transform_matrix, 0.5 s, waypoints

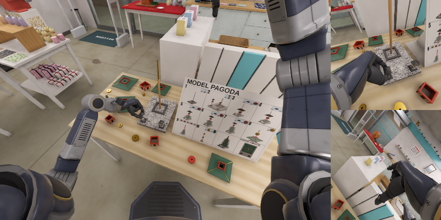R 626 -138 513, 42 -15 -89, 91 11 41, 72, tips 15 -12 123, 16 105 124, 6 44 75, -10 40 66, -22 39 60. L 479 134 75, -17 -47 -86, -95 32 1, 4, tips 15 -33 124, 16 -59 125, 7 -45 63, -10 -43 56, -22 -42 51. Base. Camera 109 2 595, 61 1 -79, 1 -100 0
right matrix: -0.036 0.907 0.420 0.626 0.983 0.109 -0.150 -0.138 -0.182 0.408 -0.895 0.513; gripper: 0.072; thumb: 0.015 -0.012 0.123; index: 0.016 0.105 0.124; middle: 0.006 0.044 0.075; ring: -0.010 0.040 0.066; little: -0.022 0.039 0.060
left matrix: -0.276 -0.947 -0.167 0.479 -0.819 0.322 -0.474 0.134 0.503 0.006 -0.864 0.075; gripper: 0.004; thumb: 0.015 -0.033 0.124; index: 0.016 -0.059 0.125; middle: 0.007 -0.045 0.063; ring: -0.010 -0.043 0.056; little: -0.022 -0.042 0.051
base: 0.000 0.000 0.000

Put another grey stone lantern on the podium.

right matrix: -0.036 0.907 0.421 0.626 0.983 0.109 -0.151 -0.138 -0.182 0.408 -0.895 0.513; index: 0.016 0.106 0.124
left matrix: -0.269 -0.951 -0.154 0.481 -0.818 0.310 -0.484 0.132 0.508 -0.004 -0.861 0.070; gripper: 0.000; thumb: 0.017 -0.046 0.120; index: 0.019 -0.045 0.120; ring: -0.010 -0.044 0.055; little: -0.021 -0.041 0.051
